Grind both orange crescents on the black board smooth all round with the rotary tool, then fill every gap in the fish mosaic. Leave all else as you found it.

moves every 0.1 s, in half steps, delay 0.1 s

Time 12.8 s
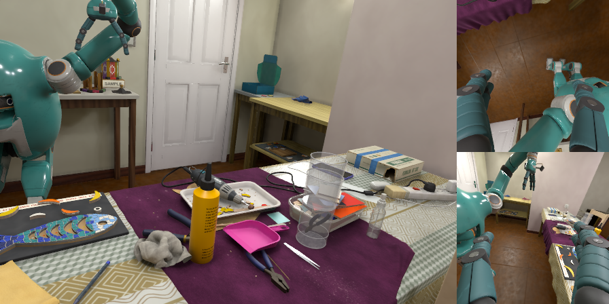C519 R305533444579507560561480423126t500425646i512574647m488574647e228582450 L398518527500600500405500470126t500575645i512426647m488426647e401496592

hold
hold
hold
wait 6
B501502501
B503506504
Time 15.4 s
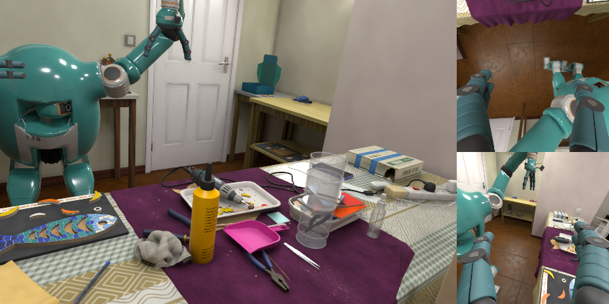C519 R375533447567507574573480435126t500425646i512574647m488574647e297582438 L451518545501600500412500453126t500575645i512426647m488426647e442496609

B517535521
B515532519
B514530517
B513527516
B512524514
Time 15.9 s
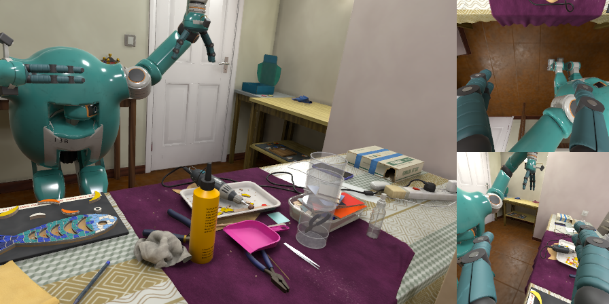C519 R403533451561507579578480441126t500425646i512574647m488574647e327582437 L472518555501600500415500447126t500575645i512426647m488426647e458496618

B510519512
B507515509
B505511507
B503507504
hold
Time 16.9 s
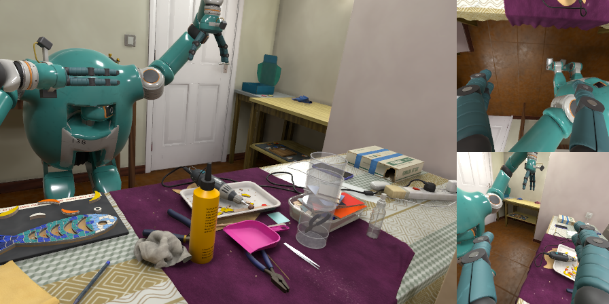C519 R419533455558507581581480444126t500425646i512574647m488574647e344582437 L483518561501600500418500443126t500575645i512426647m488426647e467496624

L500500500500498500500
L504502499498496501500
L508504499497490503500e509508501
L512506498496486506500e513512502
L514508497496480506500e515514501
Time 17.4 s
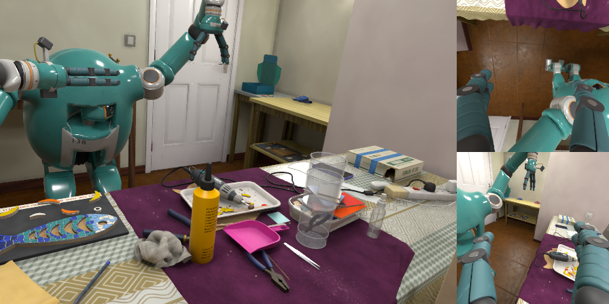C519 R419533455558507581581480444126t500425646i512574647m488574647e344582437 L484518561500600499420499440126t500575645i512426647m488426647e468497625

L518510496494476508500e518516503
L522512497495470510500e522520501
L525514494493466511500e525524500
L528518491494462513500e529526499
L530520488495458516500e532528496
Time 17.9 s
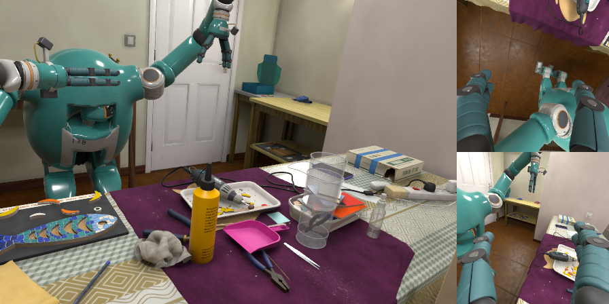C519 R419533455558507581581480444126t500425646i512574647m488574647e344583437 L489521560493599492437489423126t500575645i512426647m488426647e473502625

L533524485497454518500e534530493
L534528480498452520500e537532490
L532530475501450521500e538534487
L532532470503448522500e540534480
L531534466506446523500e540536476
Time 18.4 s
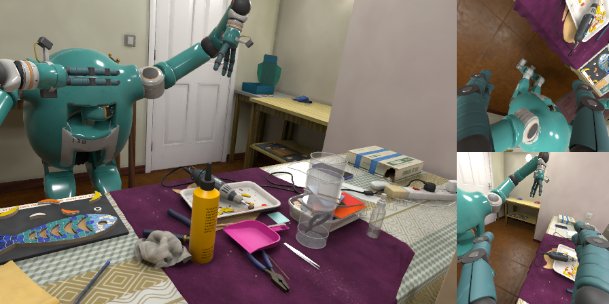C519 R419533455558507581581480444126t500425646i512574647m488574647e344582437 L497528555480597484478479405126t500575645i512426647m488426647e482510623

L529536461509444527500e539534472
L528538457513442527500e539532466
L524540452517442526500e538530462
L520540445521442525500e538528456
L516538442523444524500
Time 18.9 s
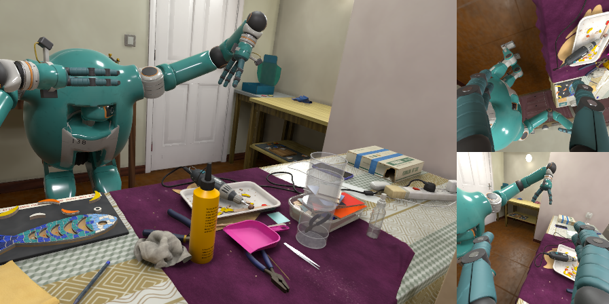C519 R419533455558507581581480444126t500425646i512574647m488574647e344583437 L505537544467592479533491406126t500575645i512426647m488426647e493519614

L513538439527442523500
L508538436530442522500e529516442
L503536434532444519500e525510441
L499530433532446515500e520506441
L497532434535444511500e517502437
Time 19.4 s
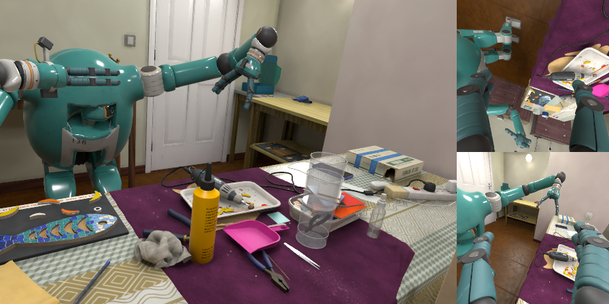C519 R419533455558507581581480444126t500425646i512574647m488574647e344582437 L507547527459589482575522437126t500575645i512426647m488426647e502524600

L495528434536446507500e513498437
L491524435535446505500e510496435
L489522436537446503500e504492437
L489520442535448497500e501484439
L488516445532450494500e497484442
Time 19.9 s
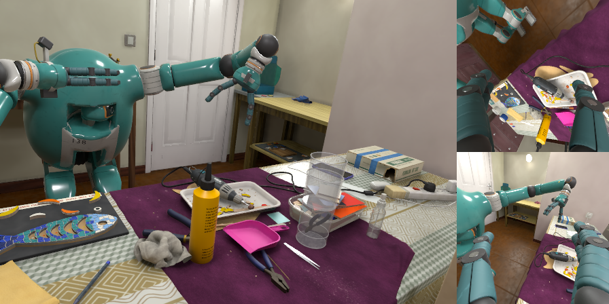C519 R419533455558507581581480444126t500425646i512574647m488574647e344582437 L505554509459591492591540491126t500575645i512426647m488426647e505524582

L487512449529450492500e495484447
L489510453528452491500e491480448
L490506457525454487500e488474451
L491504461523456486500e487478456
L494502464520458485500e486480458
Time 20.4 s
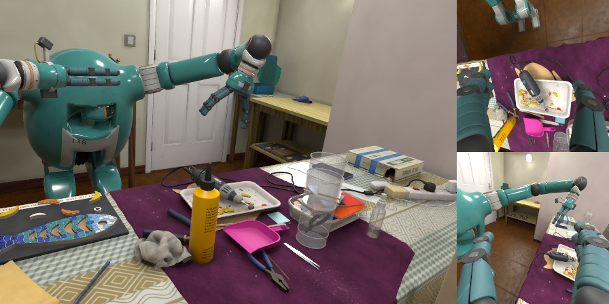C519 R419533455558507581581480444126t500425646i512574647m488574647e344582437 L502557496469595501586528542126t500575645i512426647m488426647e503518567

L496500468516462486500e485480463
L495498472515466487500e485482469
L496496476512468485500e486480471
L497496480510472486500e486482477
L497496484507478489500e488484483
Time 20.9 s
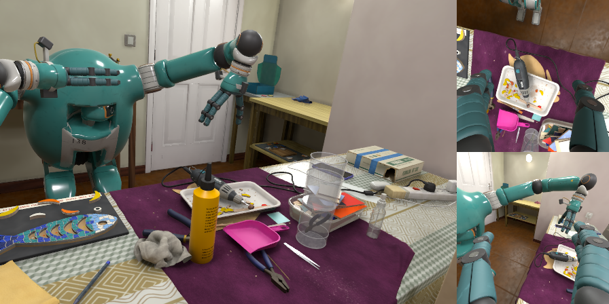C519 R419533455558507581581480444126t500425646i512574647m488574647e344582437 L501557488480598506568509573126t500575645i512426647m488426647e499513557

L498498488506482492500
L499496490504486492500
L500498494503488495500
L501498496501494497500
hold
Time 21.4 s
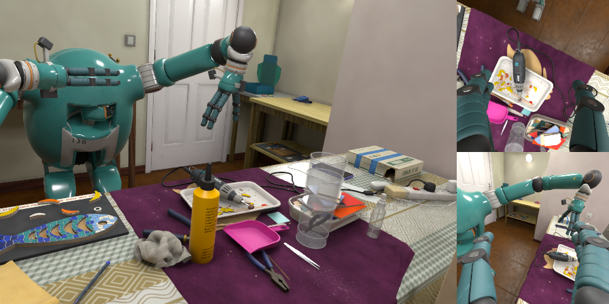C519 R419533455558507581581480444126t500425646i512574647m488574647e344582437 L501556485487599508555500583126t500575645i512426647m488426647e497510554

hold
hold
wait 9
R494506494498510513500 L510536480499498498500t500492500i500508500m500508500
R487512487495520529500 L518572458t500488500i500512500m500512500
R480520479494532546500 L521588449502500499500t500489500i500511500m500511500
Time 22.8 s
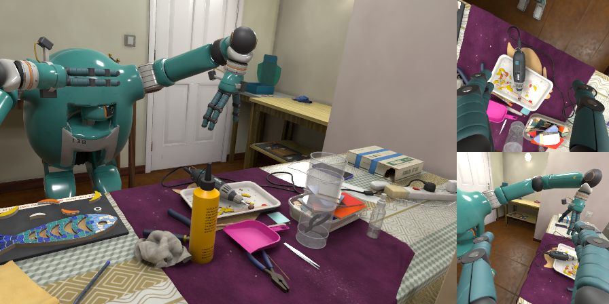C519 R419534455560510580580483442126t500425646i512574647m488574647e342582437 L502559483488599508554500584126t500573646i512428647m488428647e497511552

R475526475494542557500 L522588451t500491500i500511500m500511500
R472530473494550559500 L521588455t500493500i500511500m500511500
R472534473494556557500 L518582458t500494500i500511500m500511500
R472538473496560552500 L512552473t500494500i500511500m500511500
R474542473496564546500 Lt500494500i500511500m500511500
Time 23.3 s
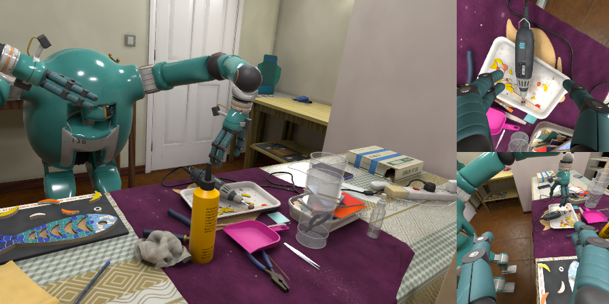C519 R413542448572547551552513415126t500425646i512574647m488574647e322569431 L507582470487599509555499584094t500558646i512447647m488447647e495523538

R475548475495566542500 Lt500493500i500504500m500504500
R475552477494568538500 Lt500492500i500504500m500504500
R477556476494572534500 L500500500499500498500t500491500i500503500m500503500
R477562476492574528500 Lt500500499
R477566476491576522500e501480497 Lt500489499i500512499m500512499
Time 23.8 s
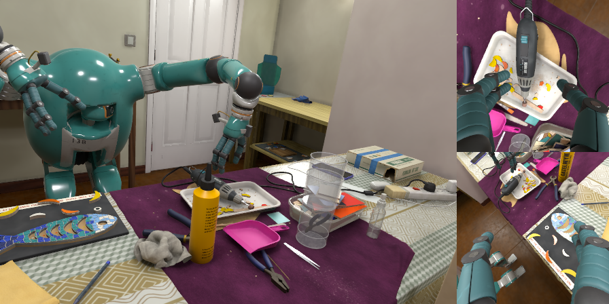C519 R406556440565576503486516402126t500425646i512574647m488574647e307554432 L508585469488599509555499584074t500547646i512456647m488456647e495525537

R479566475489574516500e521496493 Lt500498500i500501500m500501500e498494501
R485554480489560510500 Lt500499500i500501500m500501500
R489538487492544507500 Lt500501500i500495500m500495500
R493522492495524504500 Li500497500m500497500
hold
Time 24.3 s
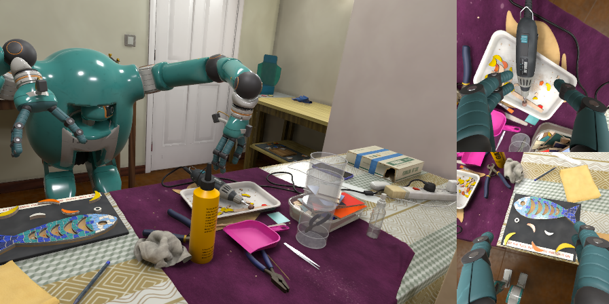C519 R400572433543582462432501426126t500425646i512574647m488574647e311552431 L508585469488599508555499584066t500544646i512460647m488460647e495524537

R498502501500502500500
hold
hold
R500500500496488508500t500504500i500496500m500496500 L495508497504500499500
R500500500492476513500t500512500i500488500m500488500 L487516494505502496500
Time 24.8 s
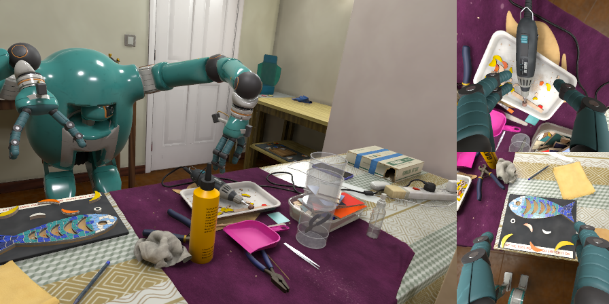C519 R400573433541582459429500429126t500425646i512574647m488574647e312552431 L508585469488599508555499584068t500543645i512458647m488458647e495524537

R500500500488464521500 L479526488510504492500
R498502501485456526500t500510499i500489499m500489499 L477534487511506490500
R498502501484450528500t500507500i500489500m500489500 L479536488511506490500
R499502503484448528500t500506500i500489500m500489500 L485534494508504493500
R499502503484448528500t500506500i500488500m500488500 L492532501
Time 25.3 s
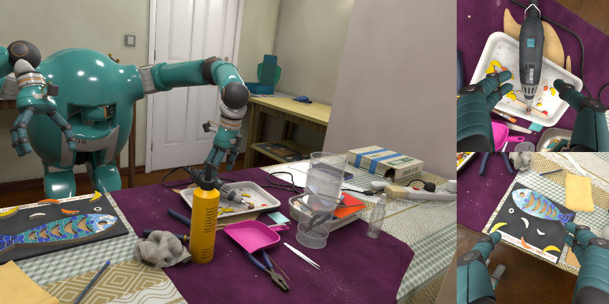C519 R400573433538585464459480411101t500440646i512558647m488558647e313550430 L503592467495598517557489581068t500543645i512458647m488458647e491526530

R499502503484448527500t500506500i500489498m500489498 L497532503
R499504503484448527500t500507500i500488494m500488494 L500530506
R498504501485446526500t500508500i500487488m500487488 L500530506
R499506503487446525500t500509499i500488486m500488486 L499524504
R498506501487446525500t500509495i500489490m500490490 L499518503t500496500i500504500m500504500
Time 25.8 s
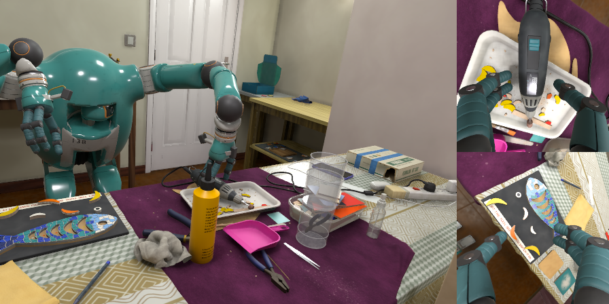C519 R399574434532589469513464408072t500449646i512538641m488538641e314548430 L502600468497598519558487581068t500543645i512458647m488458647e492530530

R497506503487446523500t500509492i500490495m500490495 Lt500495500i500505500m500505500
R497508503487444523500t500510488i500491498m500490498 Lt500495500i500505500m500505500
R498510501489444523500t500512488i500494499m500494499 L500500500t500495500i500505500m500505500
R498510501491444522500t500510492i500495500m500495500 Lt500495500i500505500m500505500
R498510501491444522500t500508496i500495500m500495500 Lt500495500i500505500m500505500
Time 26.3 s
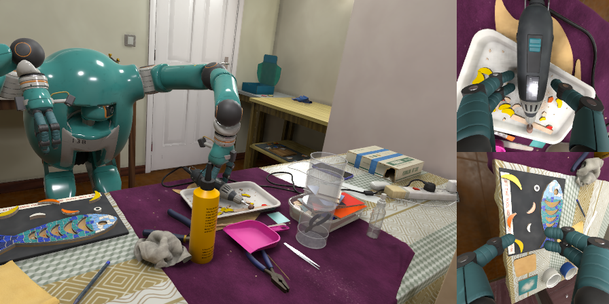C519 R398576434527593474563463432041t500466634i512523631m488523631e316547430 L502602468497598518558487581057t500538646i512463647m488463647e492530530

R499512503490444520500t500506499m500496500 Lt500495500i500505500m500505500
R499514503492444520500t500505500 Lt500495500i500505500m500505500
R499514503492442520500t500505500i500500499m500500499 Lt500495500i500505500m500505500
R499516503494442519500t500505498i500498499m500498499 Lt500495500i500505500m500505500
R499518503493442517500t500503500i500499500m500499500 Lt500499500i500501500m500501500
